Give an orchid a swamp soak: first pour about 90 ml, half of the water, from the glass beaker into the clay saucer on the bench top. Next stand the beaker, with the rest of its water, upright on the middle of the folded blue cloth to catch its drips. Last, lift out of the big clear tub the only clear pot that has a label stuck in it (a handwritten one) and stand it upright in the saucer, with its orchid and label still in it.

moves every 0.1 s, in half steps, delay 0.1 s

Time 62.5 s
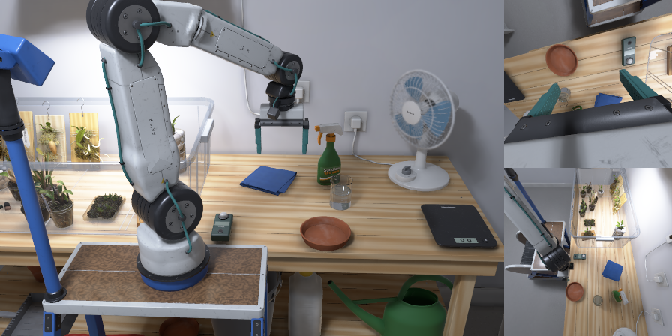C527 R517646556500600500400500506110

hold
R508504504500506502500
R518510512498514504500
R530516522498522506500
R540520528498530508500
R546522530496534510500
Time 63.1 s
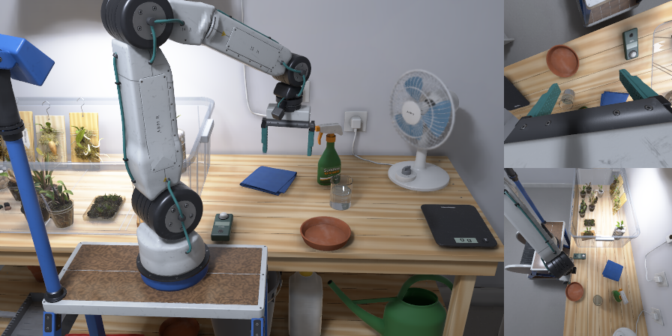C527 R521648559497600499401497516110

R548524532496536510500
R548524532496536510500
R548524532496534510500
R548524534496534510500
R548524534496536510500
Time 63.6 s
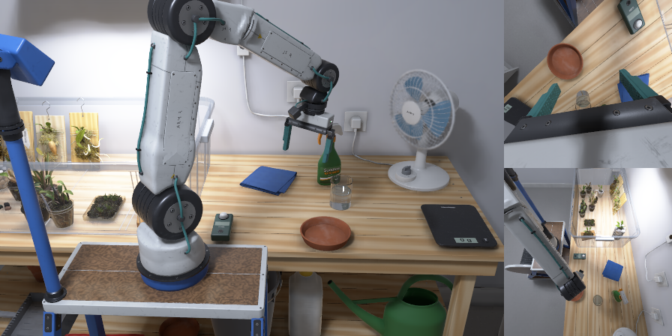C527 R535655569486599498415489551110

R548524532496536508500
R548524532494536508500
R548524534494534510500
R550524534494534510500
R548524534492534510500
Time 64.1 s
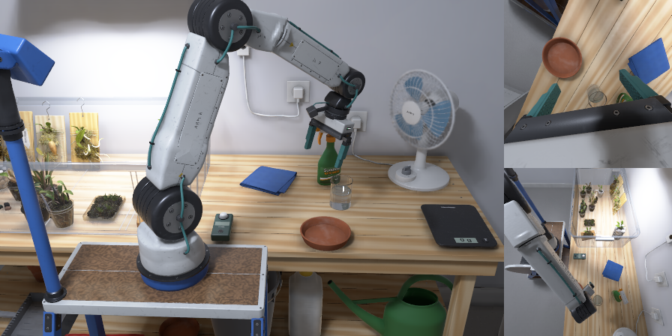C527 R549662578476597499439486578110

R548524534492534510500
R550524534492534512500
R550524534492534512500
R550526534492534510500
R550524534490534510500
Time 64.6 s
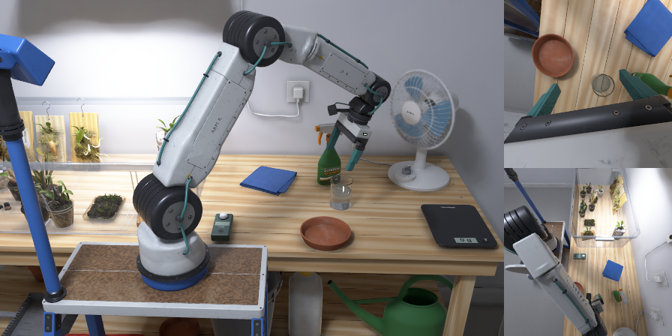C527 R563669588465594500469488594110

R550526534490534512500
R548528536490534512500
R540540534490532510500
R530556534490530510500
R514562526492522508500
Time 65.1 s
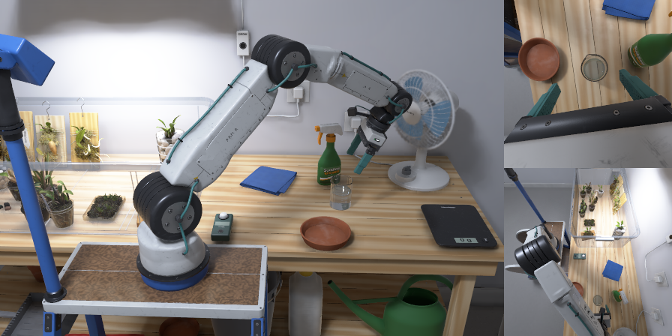C527 R575678598456590504502497600110

R498560514496510504500
R492540506
R494516502500502500500
hold
hold
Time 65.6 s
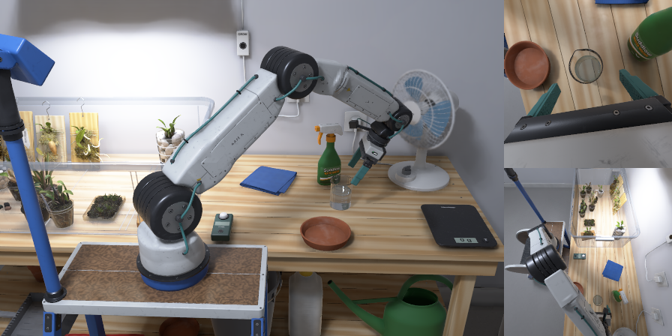C527 R575689601453588504510500599110

R498502498
R490518500
R482536502
R476546502
R474548502
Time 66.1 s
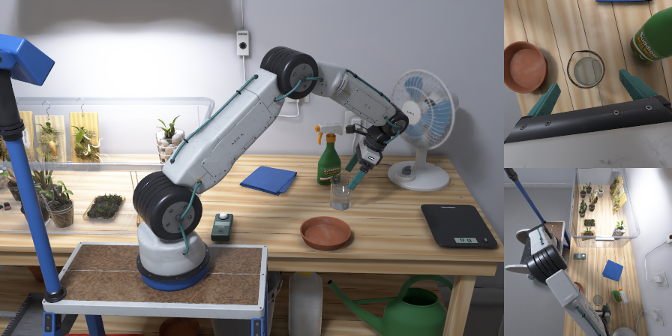C527 R572694601453588504510500599110

R474548502
R478546502
R480538502
R482530502
R490518500
